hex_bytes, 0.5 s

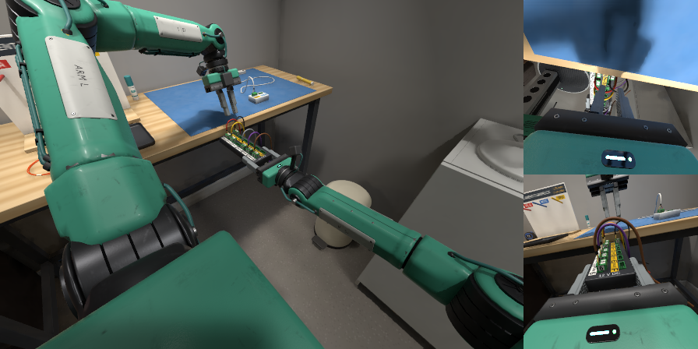R -19 397 539, -65 -1 76, 76 0 65, 70. L -105 308 673, 24 93 -27, 76 0 65, 21. Camera 1209, 0 66 75, 100 0 0

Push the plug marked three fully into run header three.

7FB8017FE7F880A7FD74A8087FCA6D800800800CF8
